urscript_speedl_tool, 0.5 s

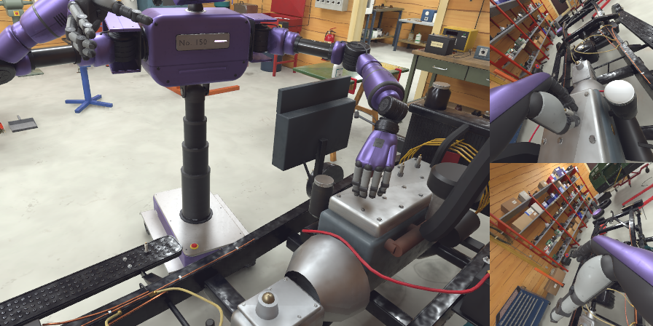R -357 185 1140, 80 27 -54, -59 14 -80, 168, tips 26 -19 216, 37 182 218, 7 183 219, -22 184 213, -49 181 180. L 502 779 1269, 1 100 2, 51 -3 86, 12, tips 26 -62 217, 36 -101 219, 7 -100 219, -22 -97 213, -48 -100 191. Camera 1677, 2 47 88, 100 -5 0

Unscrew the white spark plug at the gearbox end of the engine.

speedl(in_tool([0.000, 0.000, 0.000, 0.00, 0.00, 0.00]), a=5) # right
rq_move(0) # right
set_thumb([0.000, 0.000, 0.000]) # right
set_index([0.000, 0.000, 0.000]) # right
set_middle([0.000, 0.000, 0.000]) # right
set_ring([0.000, 0.000, 0.000]) # right
set_little([0.000, 0.000, 0.000]) # right
speedl(in_tool([0.001, -0.004, 0.001, 0.01, 0.00, -0.80]), a=5) # left
rq_move(255) # left
set_thumb([0.001, -0.009, -0.004]) # left
set_index([0.000, 0.007, -0.003]) # left
set_middle([-0.001, 0.007, -0.002]) # left
set_ring([0.000, 0.003, 0.000]) # left
set_little([0.000, 0.002, 0.000]) # left
